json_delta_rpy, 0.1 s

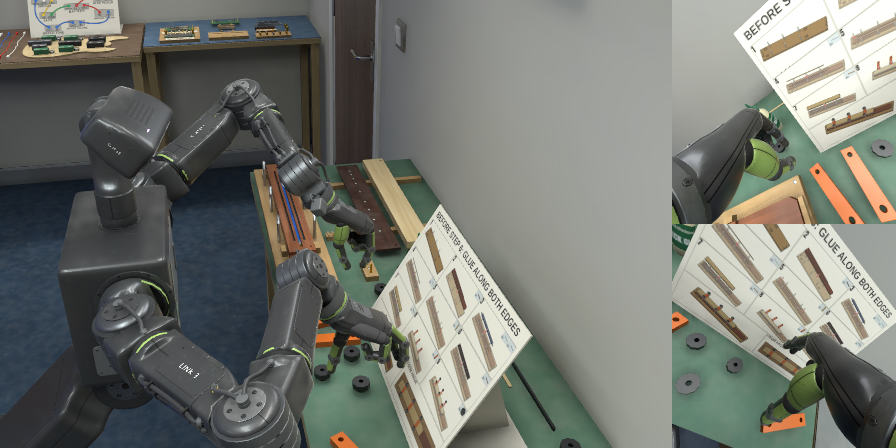R 405 -211 116, 0 -2 -100, 100 0 0, 96, tips 15 -13 123, 24 106 124, 6 106 126, -10 41 66, -21 39 60. L 454 78 131, 0 -7 -100, -100 0 0, 7, tips 15 -31 125, 15 -63 125, 7 -43 74, -10 -40 66, -22 -39 59. Base. Camera 162 -1141 916, 18 86 -48, 98 -20 0

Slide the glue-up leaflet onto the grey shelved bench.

{"base": {"forward": 1.7, "left": -17.5, "turn_left": 0.0}}
